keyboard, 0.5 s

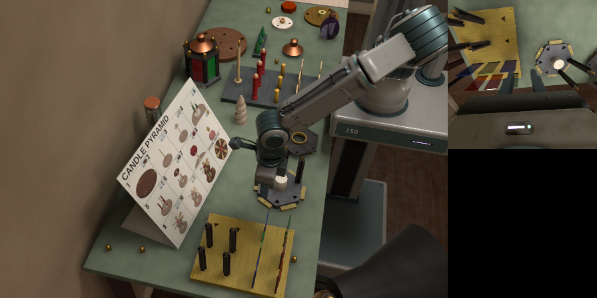R 105 965 698, 0 100 1, 24 -1 97, 35. Base. Camera 1145, 0 76 65, 100 0 0

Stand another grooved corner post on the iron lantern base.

> a72 f12 s81
